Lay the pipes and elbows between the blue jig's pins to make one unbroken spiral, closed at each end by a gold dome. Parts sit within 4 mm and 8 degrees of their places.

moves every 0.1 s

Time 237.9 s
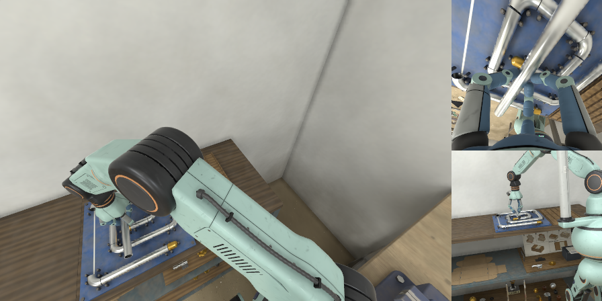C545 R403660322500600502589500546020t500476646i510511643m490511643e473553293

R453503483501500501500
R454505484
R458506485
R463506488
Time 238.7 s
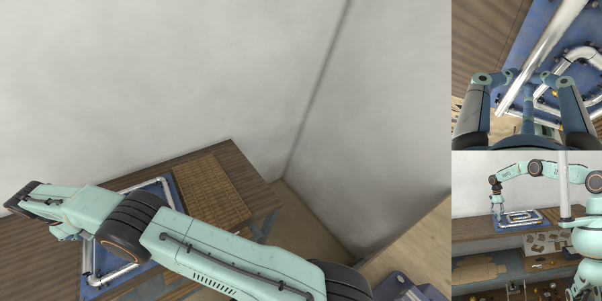C545 R375664312498600502589500546020t500476646i510511643m490511643e457583286

hold
R500499501
hold
R500500500
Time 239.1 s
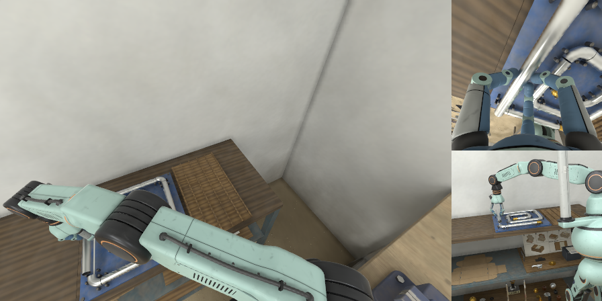C545 R375664312498600502589501546020t500476646i510511643m490511643e457583286

R500502500501500500500
R499504500
R499505500
R500504500
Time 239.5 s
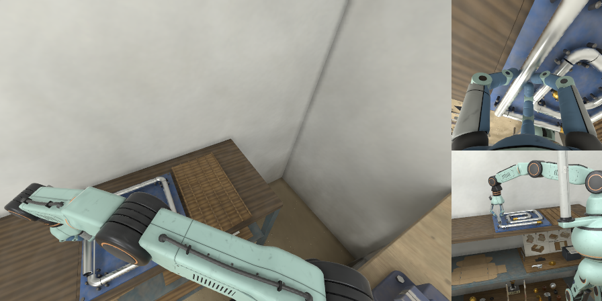C545 R375666312498600503589500546020t500476646i510511643m490511643e457585286

R501503500
R501502499
R501503499499500500500
R500504499
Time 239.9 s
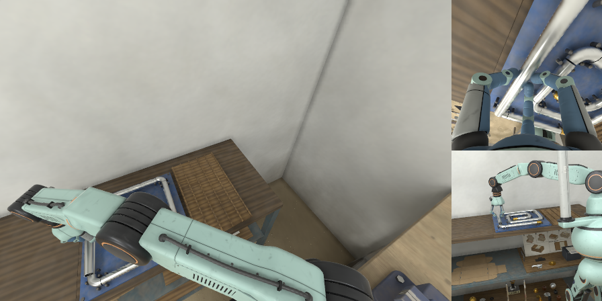C545 R375667312498600503589500546020t500476646i510511643m490511643e457585286

R500508500498500499500
R500510501498500499500
R500511501
R499508501499500500500
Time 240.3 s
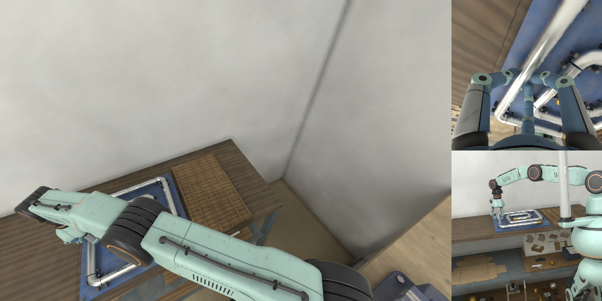C545 R375672312499600500589500546020t500476646i510511643m490511643e456590286

R499505501
R500503500i495493496m506493496
Rt500508497i499496498m501496498
R500500500t500501500i507501502m493500502
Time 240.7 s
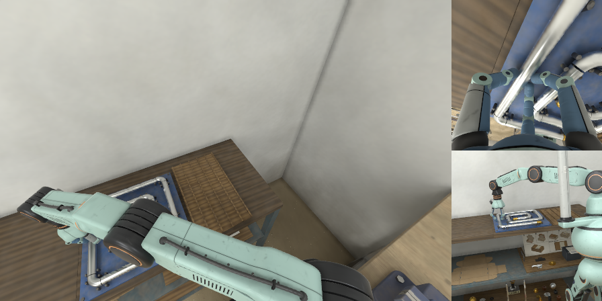C545 R375673312499600500589501546020t500476646i510512643m490511643e456592287

Rt500496501i513504504m487504504
Rt500495501i514504504m486504504
Ri513503503m487503503
Ri506500501m494501501
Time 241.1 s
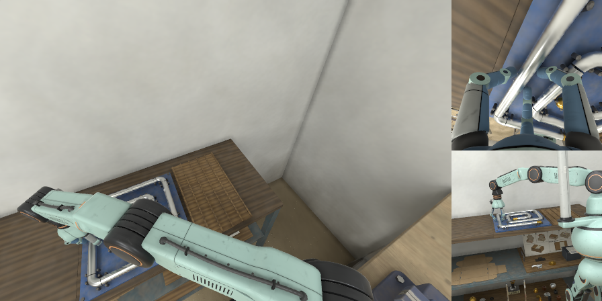C545 R375673312499600500589501546041t500472647i524515647m476515647e456593287

Ri502499500m498499500
Rt500501500m501499500
Rt500501500
Ri499500500
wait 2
R500495500
R500489500
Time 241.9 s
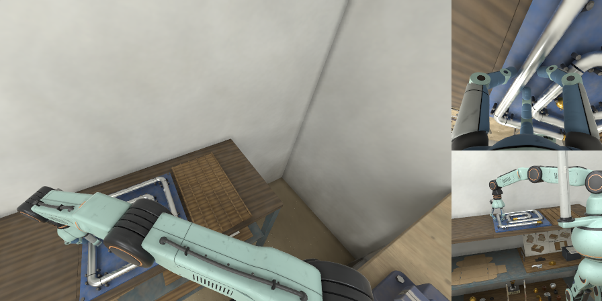C545 R375672312499600500589501546040t500472647i524514647m476514647e456592287

R500483499
R501479498
R503477495
R504474493
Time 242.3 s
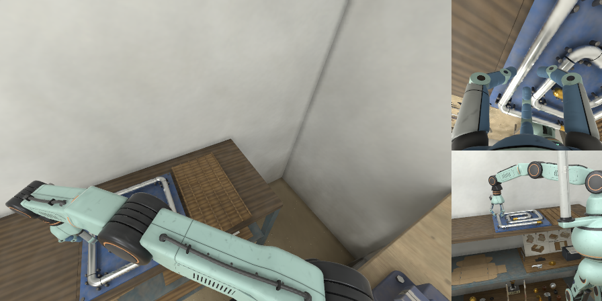C545 R375664311499600500589501546040t500472647i524514647m476514647e457584286

R505464491
R505457490
R504465491
R503479494
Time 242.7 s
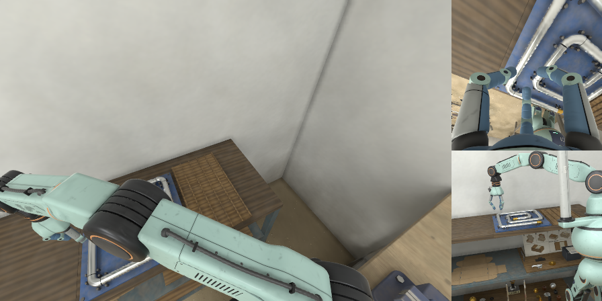C545 R377648307499600500589501546040t500472647i524514647m476514647e460571284

R502491498
hold
R500500500
hold
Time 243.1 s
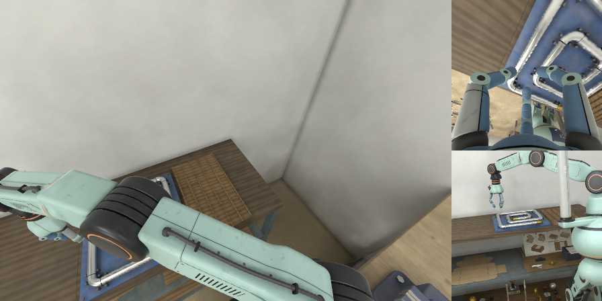C545 R378645306499600500589501546040t500472647i524514647m476514647e461569284

hold
hold
hold
hold
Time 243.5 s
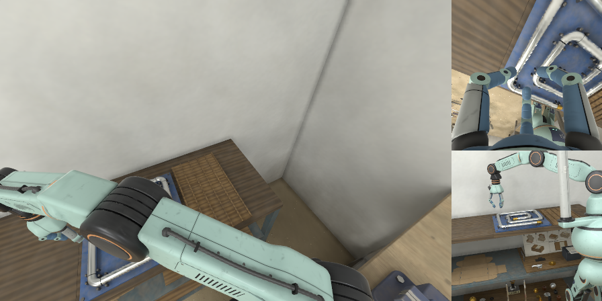C545 R378645306499600500589501546040t500472647i524514647m476514647e461569284

hold
hold
hold
hold
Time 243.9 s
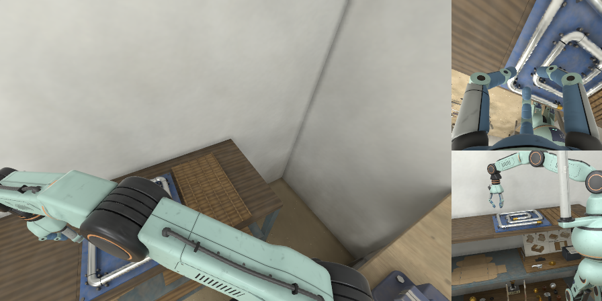C545 R378645306499600500589501546040t500472647i524514647m476514647e461569284

done
